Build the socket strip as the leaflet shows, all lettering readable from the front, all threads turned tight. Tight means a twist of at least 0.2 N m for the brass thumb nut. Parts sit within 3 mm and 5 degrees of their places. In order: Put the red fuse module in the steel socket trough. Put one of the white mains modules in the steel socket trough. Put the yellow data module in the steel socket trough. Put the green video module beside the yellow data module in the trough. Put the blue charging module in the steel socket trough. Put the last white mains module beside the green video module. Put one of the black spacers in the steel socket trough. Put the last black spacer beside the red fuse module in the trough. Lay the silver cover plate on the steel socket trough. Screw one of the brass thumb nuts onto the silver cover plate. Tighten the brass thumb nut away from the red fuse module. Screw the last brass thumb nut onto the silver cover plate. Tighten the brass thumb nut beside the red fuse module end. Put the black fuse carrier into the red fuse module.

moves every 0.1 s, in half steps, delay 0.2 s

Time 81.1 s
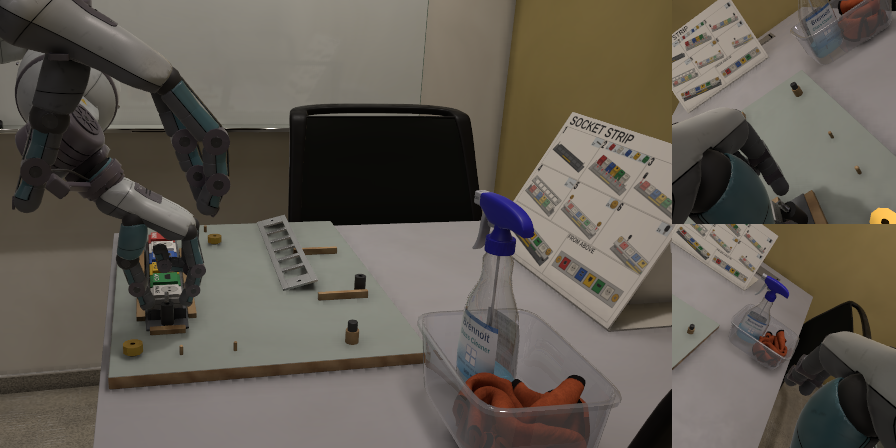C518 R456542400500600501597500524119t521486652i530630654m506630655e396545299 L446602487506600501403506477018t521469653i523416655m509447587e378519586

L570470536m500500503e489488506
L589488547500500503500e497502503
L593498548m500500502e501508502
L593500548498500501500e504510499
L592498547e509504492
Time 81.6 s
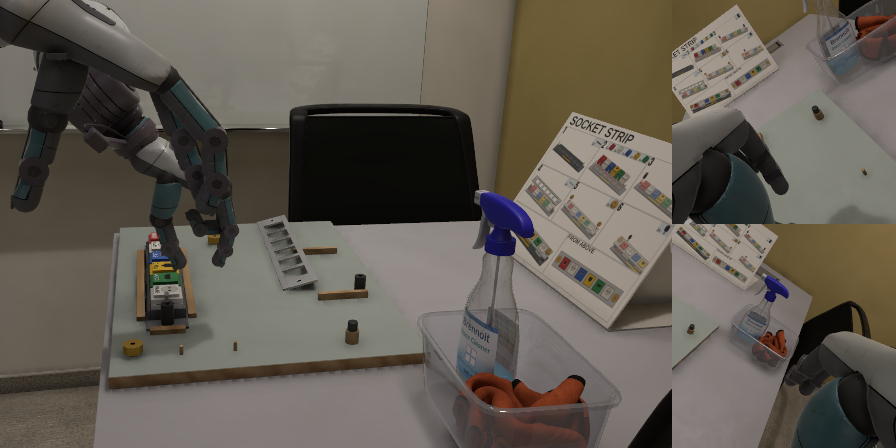C518 R456542399500600501597500524119t521486652i530630654m506630655e396545299 L459592493505600501403505477019t521469653i523415655m509446592e376514587

L592500547500498500500e516506487
L592500547500500500500e518512488
L592500547500500500500e522514485
L593498548500500500500e523506481
L589502547e528510475
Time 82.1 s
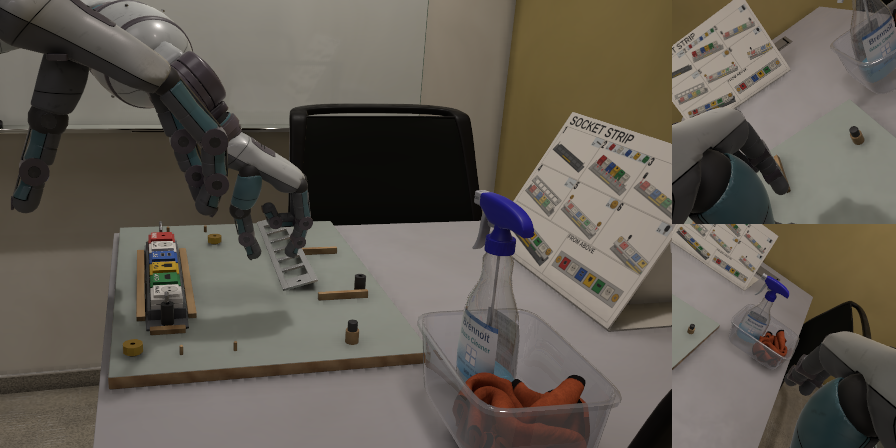C518 R456542399500600501597500524119t521486652i530630654m506630655e396545299 L483592506502600501403502477019t521469653i523415655m509446593e379517585

L589498544500500500500e528514475
L581500540e528516475
Re500500500 L567502536500498500500e526512474
L553506527e522508477
L538506518
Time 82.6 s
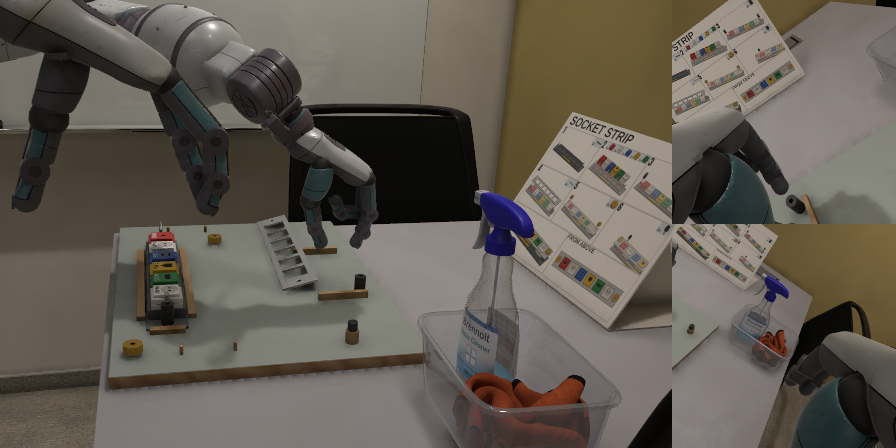C518 R456542399500600501597500524119t521486652i530630654m506630655e396546299 L509592519500600500403500477019t521469653i523415655m509446593e388520577

L518510509
L505504503
hold
hold
L500514500
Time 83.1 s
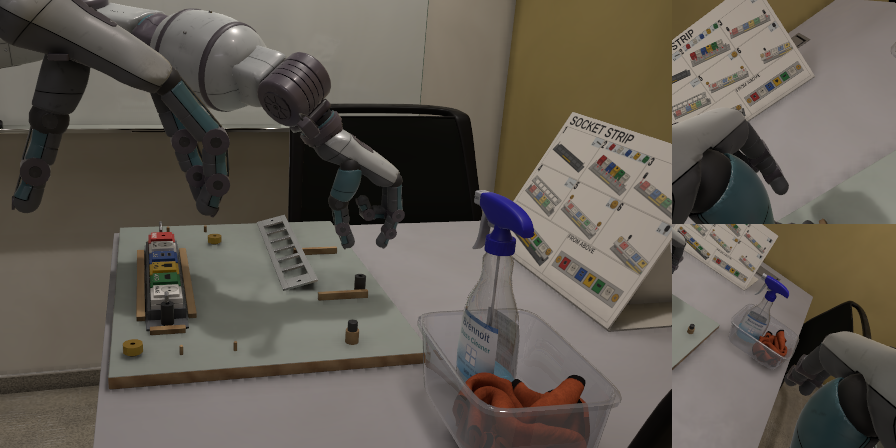C518 R456542400500600501597500524119t521486652i530630654m506630655e396545299 L516593522500600501403500476019t521469653i523415655m509446593e390521574

L498528501
L498542501
L500544503
L500548503e504520499
L500546503e502514499
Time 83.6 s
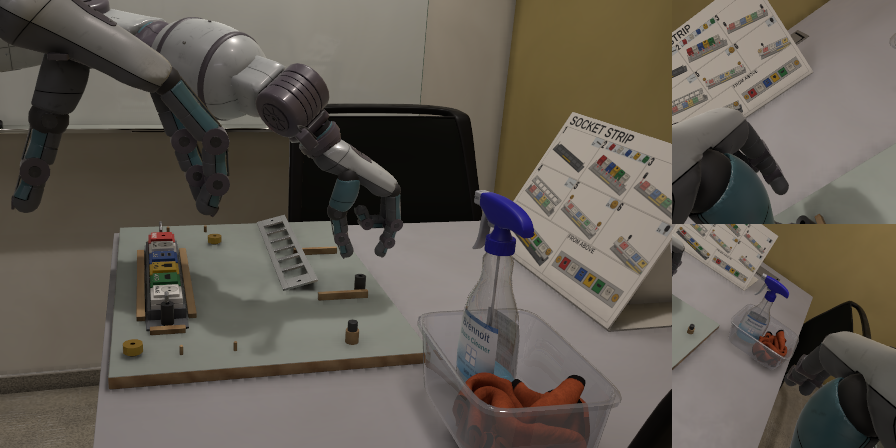C518 R456542399500600501597500524119t521486652i530630654m506630655e396545299 L515599522500600501403500476019t521469653i523415655m509446593e391525575

L498536501
L498524501
L498516501
L500504500
hold
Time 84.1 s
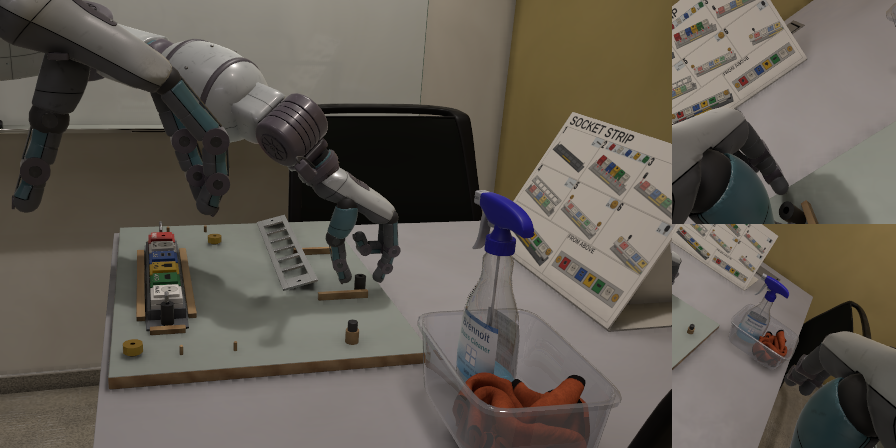C518 R456542399500600501597500524119t521486652i530630654m506630655e395545298 L515608523500600501403500476019t521469653i523415655m509446593e391529575

hold
L500500500t501499500i500501500
L502500499t500495500i500504500
hold
Lt500496500i500504500
Lt500497500i500504500
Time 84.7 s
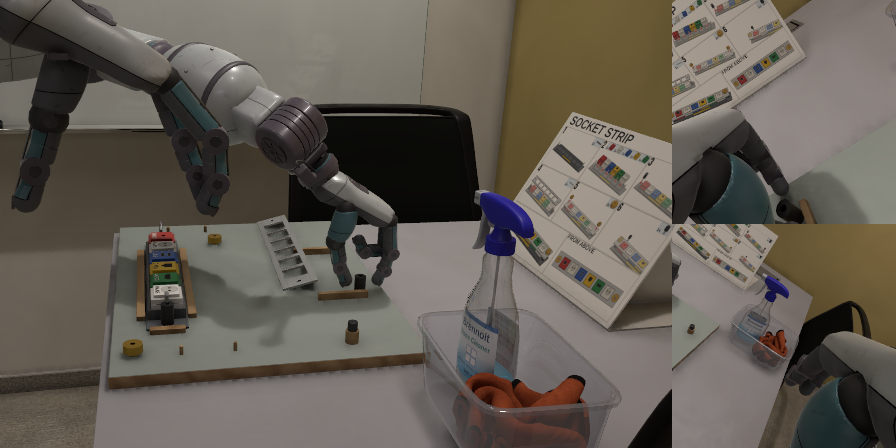C518 R456542400500600501597500524119t521486652i530630654m506630655e395545298 L515609523500600501403500476014t521466653i523418655m509446593e391529574

Lt500497500i500504500
Lt500497500i501504500
Lt500496500i501504500
Lt500496500i501504500
Lt500496500i500504500
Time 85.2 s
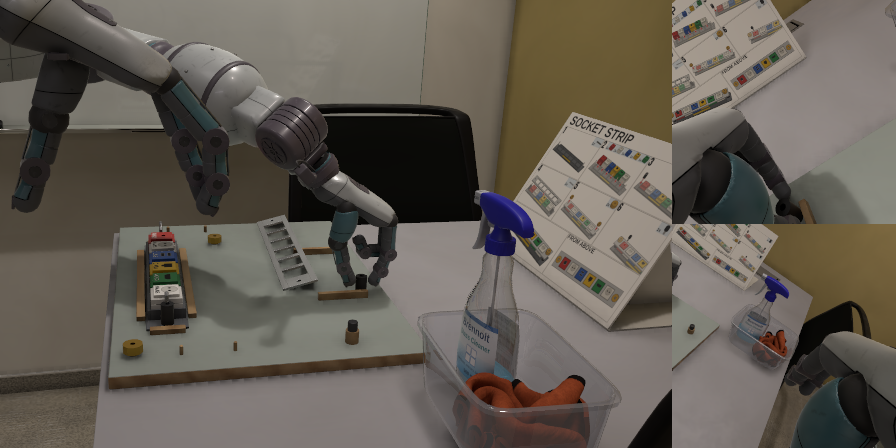C518 R456542400500600501597500524119t521486652i530630654m506630655e395545298 L515609523500600501403500476007t521462653i524423655m509445593e391529574

Lt500499499i500502499
Lt500495498i500505498m500500497
Lt501491497i502509497m500501496
hold
L500496500t501491498m500500496
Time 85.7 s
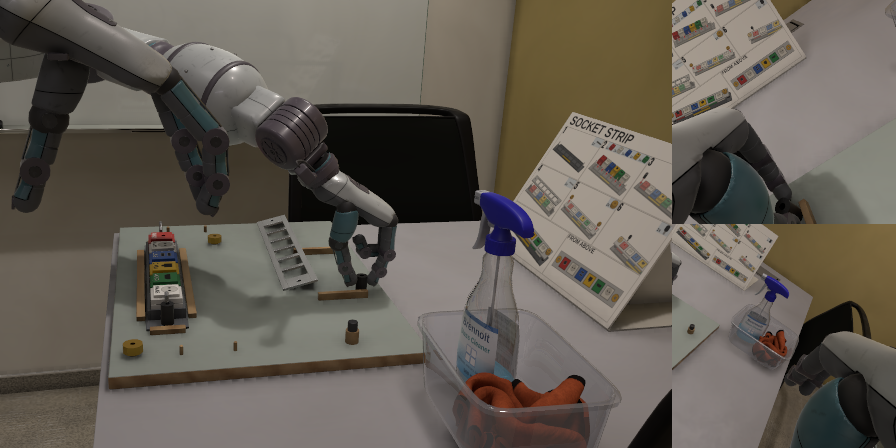C518 R456542400500600501597500524119t521486652i530630654m506630655e395545298 L515609523500600501403500476004t522459653i524426654m509446591e391529574

L500480500i501509498m500500496
L497458500t501491498i501509497m500500496
L491438502t501490498i501510497m500500496
L481430508i501511496m500500496e477460519
L457436520500502500500t501489497i501510497m500500496e464462534
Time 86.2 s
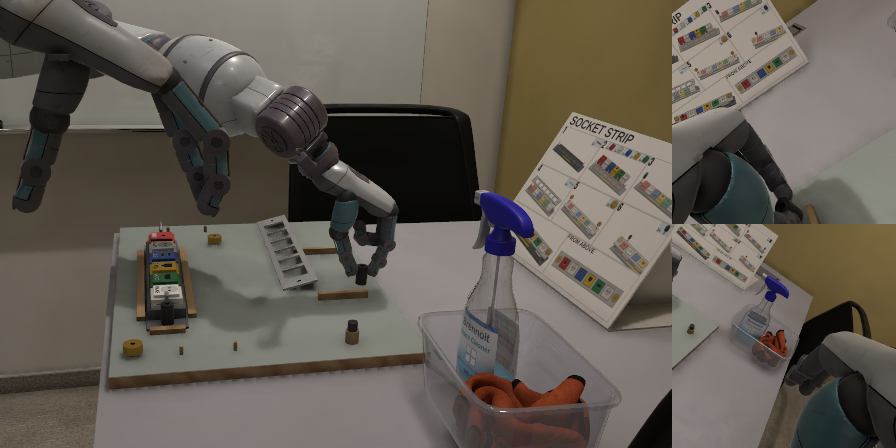C518 R456542400500600501597500524119t521486652i530630654m506630655e395545298 L515603523500600501403501476003t522459653i525426655m509446585e391527575

L433450531m500500496e445470552
L417468541500500500500e431476564
L410482544m500499498e425488566
L406496542e424500561
L409500543e421500558
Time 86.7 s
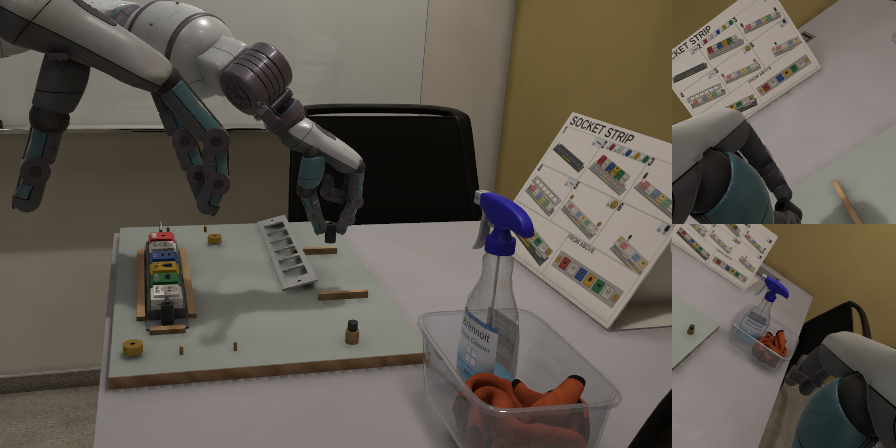C518 R456542400500600501597500524119t521486652i530630654m506630655e396545299 L497589531502600501403502477003t522459653i524426655m509446580e374519589

Re501502502 L407504544e415500553
L407502544e412500553
L406504542
L407498544
L407500544
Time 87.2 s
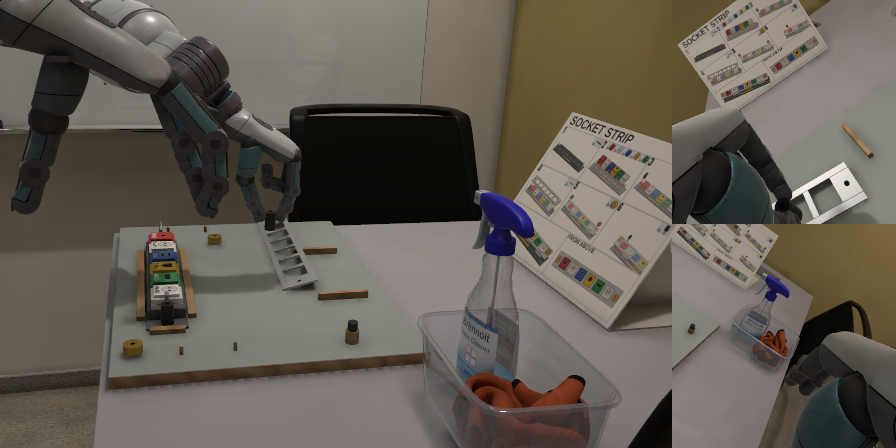C518 R456542399500600501597500524119t521486652i530630654m506630655e396546299 L472589543502600501403502477003t522459653i524426655m509445579e352519604

L407502544e405514538
Re499496498 L407502544e402512535
L407500544e396516530
L407506541e399526525
L415500541e400524519
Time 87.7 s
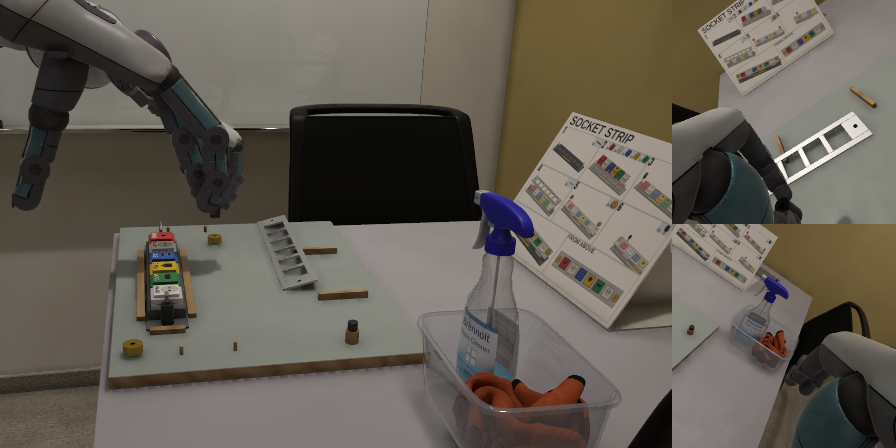C518 R456542399500600501597500524119t521486652i530630654m506630655e395544298 L450589553502600501403502477003t522459653i524426655m509445579e331522613

L422504537e406522514
L434510533
L458520521
L478528510
L493520503
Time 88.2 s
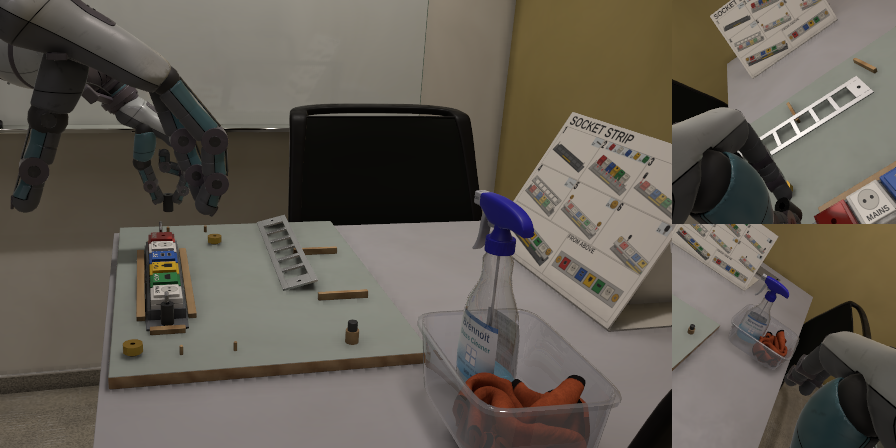C518 R456542400500600501597499524119t521486652i530630654m506630655e395545298 L429592563501600501403501477003t522459653i524426655m509445579e303530618

L498508501
hold
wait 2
L499502498
L497502497499500498500
L496502498
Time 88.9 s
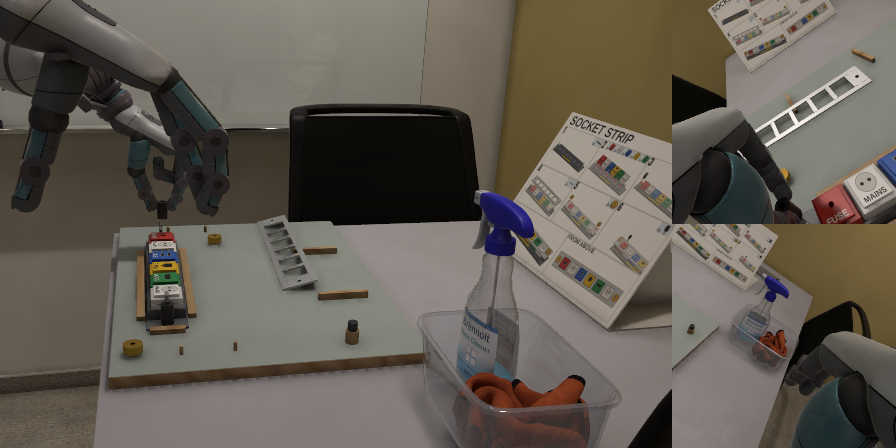C518 R456542400500600501597500524119t521486652i530630654m506630655e396545298 L428594564501600501403501477003t522459653i524426655m509445579e302531618

L496502498499500498500
L497506497
L499510498
L500512500
L500512500
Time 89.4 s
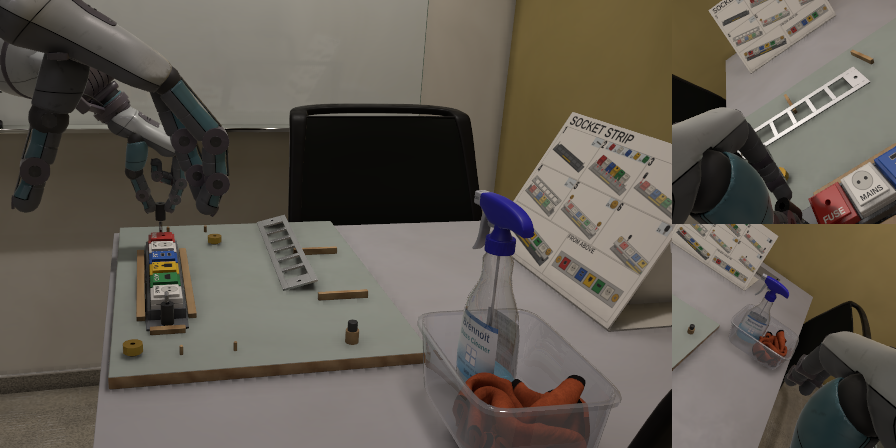C518 R456542400500600501597500524119t521486652i530630654m506630655e396545298 L427595563502600500403502477003t522459653i524426655m509445579e301532618

L500512500
L500512500
L500512500
L500512500
L500512500
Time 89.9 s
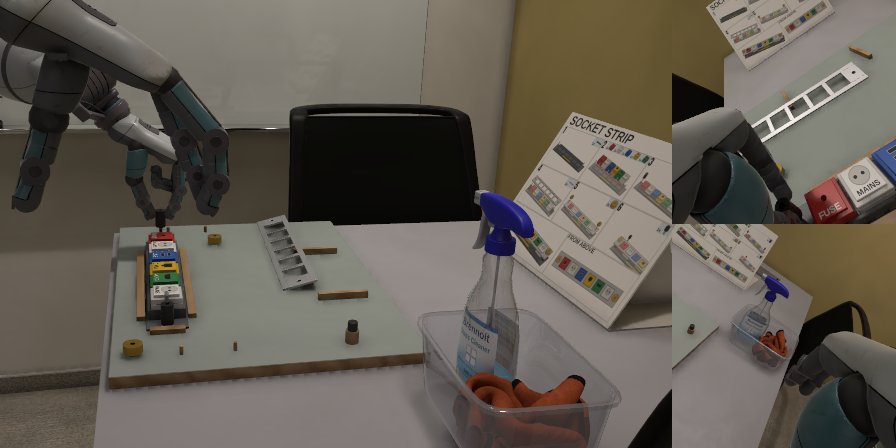C518 R456542399500600501597500524119t521486652i530630654m506630655e396545298 L427598563502600500403502477003t522459653i524426655m509445579e301533618

L500512500
L500512500
L500512500
L500512500
L500510500
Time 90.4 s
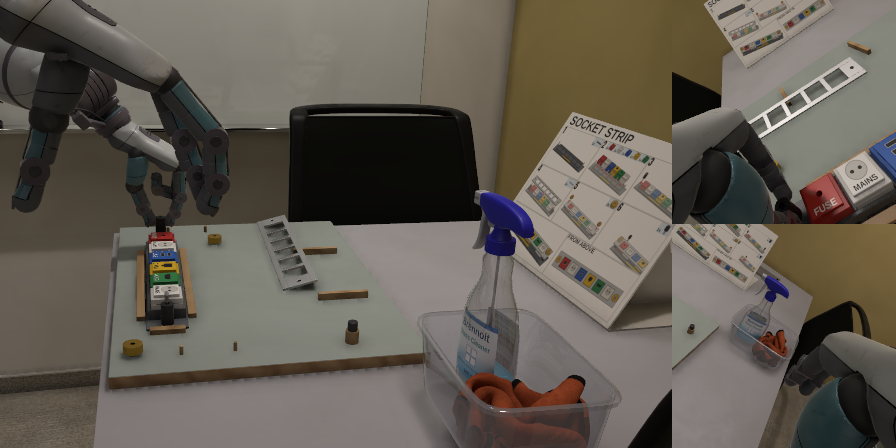C518 R456542399500600501597500524119t521486652i530630654m506630655e396545298 L427602563502600500403502477003t522459653i524426655m509445579e301533618

L500510500
L500512500
L500512500
L500512500
L500512500
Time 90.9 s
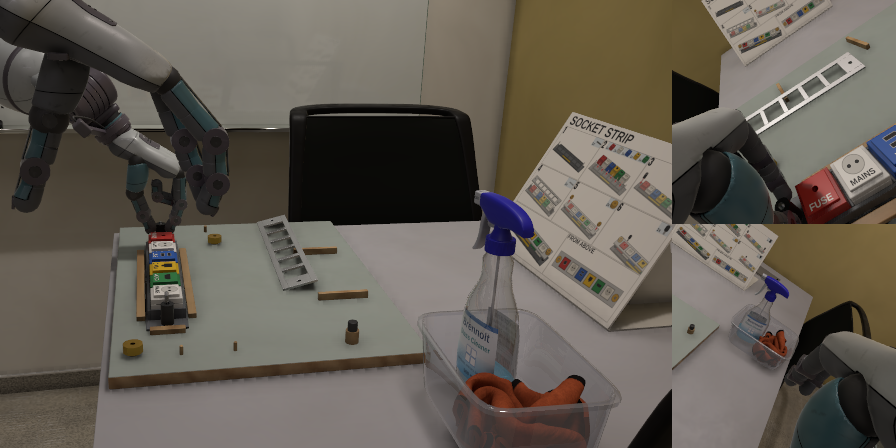C518 R456542399500600501597500524119t521486652i530630654m506630655e396545298 L427605563502600500403502477003t522459653i524426655m509445579e302534618

L500512500
L500510500
L500510500
hold
L500500500
